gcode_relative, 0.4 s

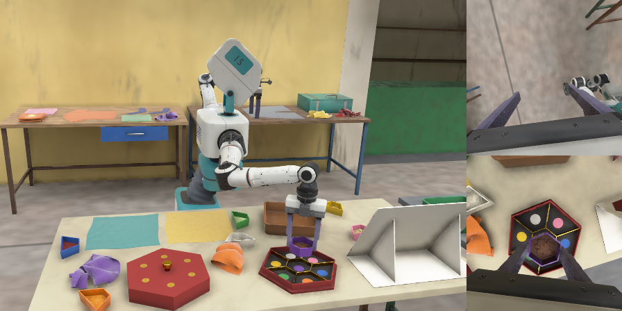R 187 -725 900, -1 0 -100, 88 -48 -1, 76. L 333 496 1085, 0 0 -100, 0 -100 0, 128. Base. Camera -330 -1913 1606, 21 93 -30, 98 -21 4

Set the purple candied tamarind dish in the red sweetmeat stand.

T1 G91 G1 X-2.4 Y-2.2 Z-28.5 A0.0 B0.2 C-0.5 S71.5
